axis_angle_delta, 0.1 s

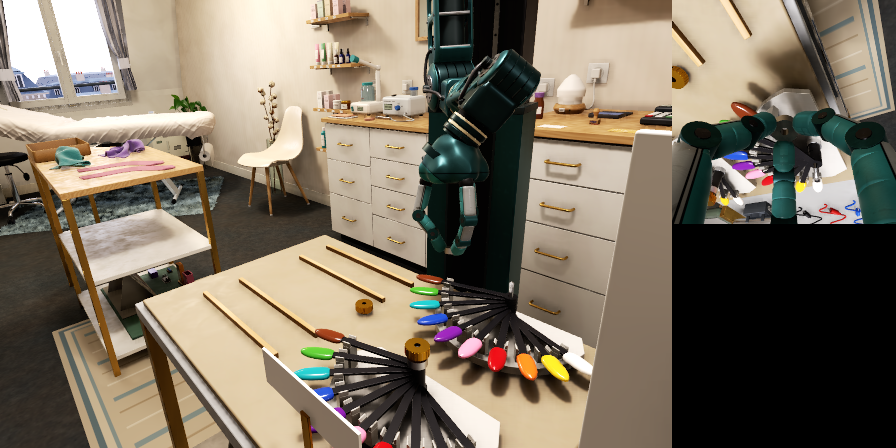R 377 164 107, 19 10 -98, -37 93 3, 17, tips 0 -16 152, 15 9 152, -15 8 153. Base. Camera 942 424 377, -71 -61 -35, -63 77 -6

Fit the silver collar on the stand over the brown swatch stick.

position: 2.1 5.7 1.6; rotation: 0.06 0.20 0.98 4.1; gripper: 0.2; thumb: 0.0 0.4 -0.2; index: -0.5 -0.3 -0.3; middle: 0.5 -0.3 -0.2
base: 0.0 0.0 0.0
